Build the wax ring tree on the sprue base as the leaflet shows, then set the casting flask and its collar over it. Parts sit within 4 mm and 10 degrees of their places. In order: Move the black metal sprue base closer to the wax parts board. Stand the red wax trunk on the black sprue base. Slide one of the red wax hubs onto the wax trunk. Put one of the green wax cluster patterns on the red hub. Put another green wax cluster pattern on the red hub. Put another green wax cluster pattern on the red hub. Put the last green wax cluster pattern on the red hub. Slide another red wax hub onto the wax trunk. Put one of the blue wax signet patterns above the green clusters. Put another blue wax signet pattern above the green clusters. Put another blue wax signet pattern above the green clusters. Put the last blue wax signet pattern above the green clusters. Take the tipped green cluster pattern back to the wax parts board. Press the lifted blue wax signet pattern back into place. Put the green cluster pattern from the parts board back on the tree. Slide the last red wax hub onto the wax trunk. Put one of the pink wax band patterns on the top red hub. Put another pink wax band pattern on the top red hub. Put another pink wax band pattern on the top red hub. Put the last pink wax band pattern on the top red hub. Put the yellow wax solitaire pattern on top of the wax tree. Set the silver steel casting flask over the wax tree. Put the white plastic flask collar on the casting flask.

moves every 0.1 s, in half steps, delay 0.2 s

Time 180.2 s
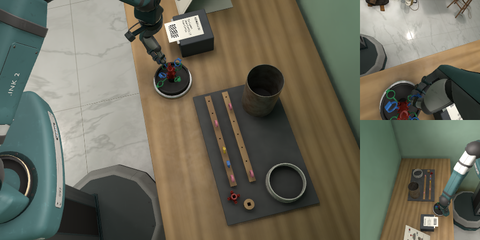C568 R474715382538580454449560561001t516537624i524553625m506553625e445587342

hold
hold
hold
hold
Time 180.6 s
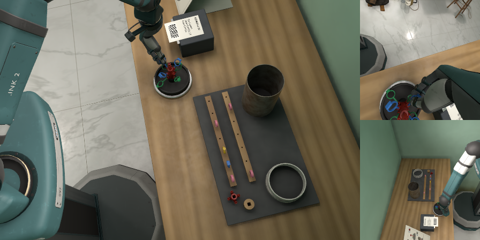C568 R474715382538580454449560561000t515537625i524553626m506552625e445587342

R500500496500496500500
R503500492500494500500
R503502492500494500500
R502502494500494500500
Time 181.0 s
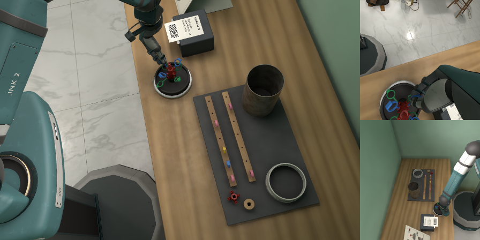C568 R474715381540580455448560560000t515537625i524553626m506552625e445586341

R502504494
R502504496500500500500
hold
hold
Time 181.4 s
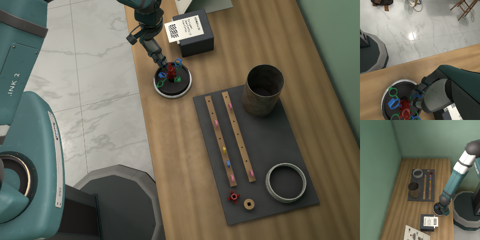C568 R475715380541580456446560559000t515537625i524553626m506552625e446586341

Rt500500499
Rt499499499
hold
hold
R500498500
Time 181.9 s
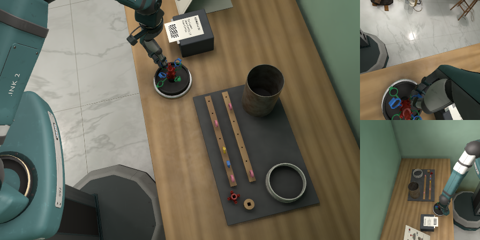C568 R475716380541580456446560559001t515537624i524553626m506552625e446587341

hold
hold
hold
hold
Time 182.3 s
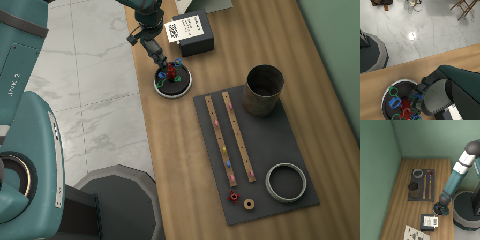C568 R475715380541580456446560559001t514536624i524553626m506552625e446586341

hold
hold
Rt500493501i500503501m499502500
hold
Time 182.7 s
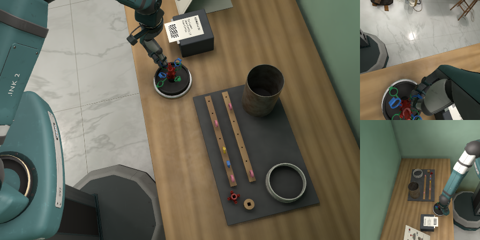C568 R475715380541580456446560559001t514536624i524553626m506552625e446586341

hold
Rt499495500i499503500m499501500
Ri499503500
hold
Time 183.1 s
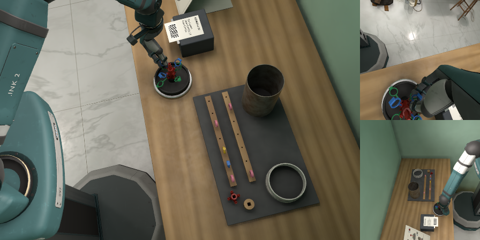C568 R475715380541580456446560559010t514530625i524556627m505554625e446586341

Ri499501500
Ri499499499
Rt500501500
Ri499498499
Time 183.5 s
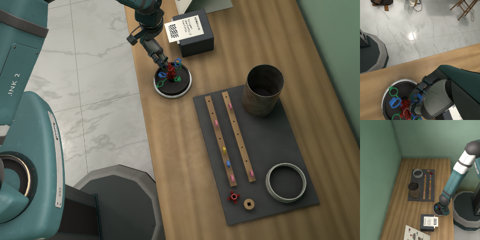C568 R475715380541580456446560559014t513527624i523558627m505554625e446586341

hold
Ri499499500
hold
hold
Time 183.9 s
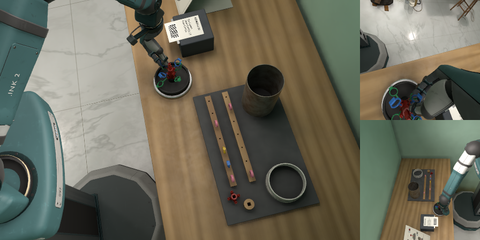C568 R475715380541580456446560559012t513528624i522556626m505554625e446586341

R498498502t502500500i503509500m502511500
R496494504
R493490508500498500500
R489486511500496500500
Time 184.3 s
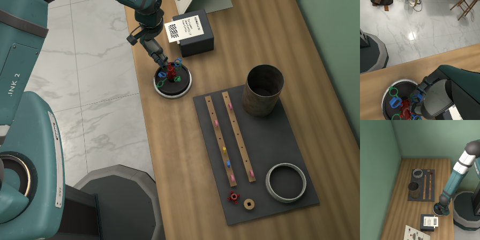C568 R474715380541580456446560559016t514528624i522559626m505559625e445586341

R487480515500496500500
R487474517500496500500
R493472510500502500500
R500470496502510498500
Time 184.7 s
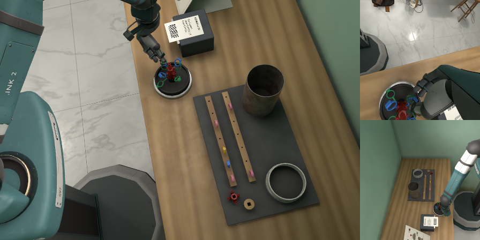C568 R472712383542580457445560558022t515528624i524565626m507565625e443584341

R509468481506520496500
R518464469508528497500
R525466464510534495500
R527472460510534495500
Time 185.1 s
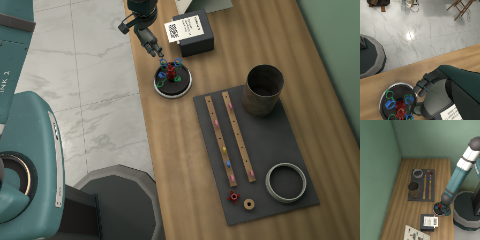C568 R473704380537581455454559567022t515528624i524565626m507565625e443577337

R529478458510534497500
R529482458510534497500
R529486456512534495500
R529492454512534495500
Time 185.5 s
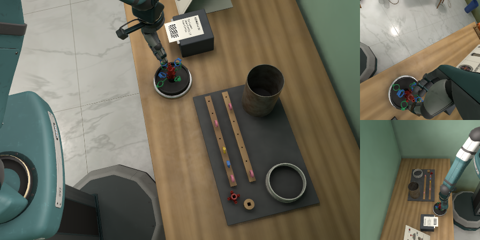C568 R478699373529583453472554579022t515528624i524565626m507565625e445570329

R530496452512534495500
R532502450512534495500
R532506448512534495500
R534510448512534495500
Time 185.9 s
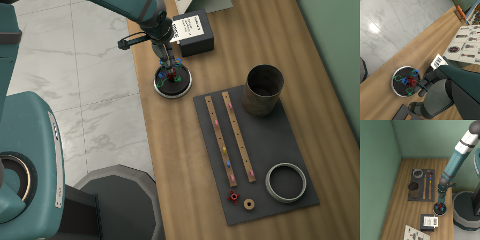C568 R484698363520587455496547588022t515528624i524565626m507565625e448565322

R534514448515534493500
R532516448515532493500
R532518446513532493500
R532520444513532493500
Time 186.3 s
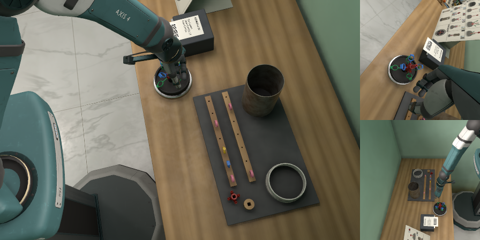C568 R491701352513591460521537590022t515528624i524565626m507565625e452564316

R534522444515532493500
R534524444515534493500
R534524442515534493500
R532524442515532491500
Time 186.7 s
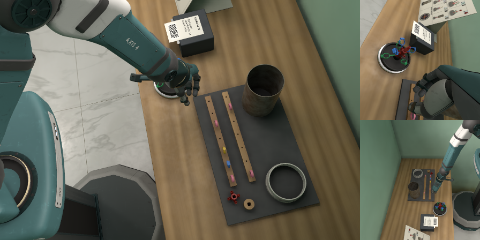C568 R498705342508594467545526586022t515528624i524565626m507565625e459566312

R532524444515532491500
R532524444515532493500
R532524442515532493500
R532522442515532491500
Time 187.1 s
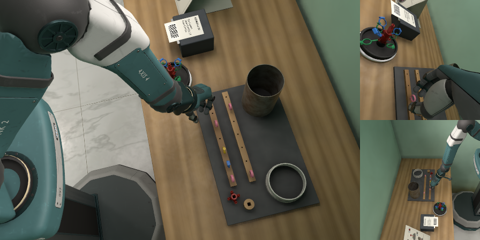C568 R504711331506597476566514574022t515528624i524565626m507565625e466571307

R532518444515532491500
R530516444515532493500
R530514444515532493500
R530510444515532493500
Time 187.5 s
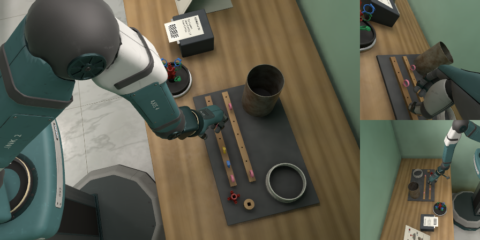C568 R511715319507599486582502557022t515528624i524565626m507565625e473576301

R530508446515532493500
R528506450515530493500
R523508456512526495500
R519508463510522497500
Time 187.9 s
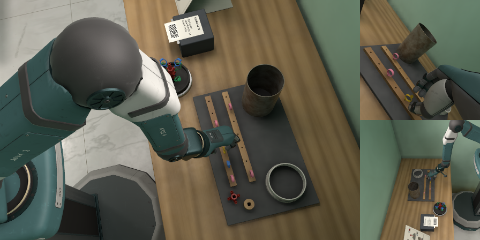C568 R518717309509600496593493535022t515528624i524565626m507565625e478580294

R512510475508514499500
R507512486504508498500
R505510492
hold
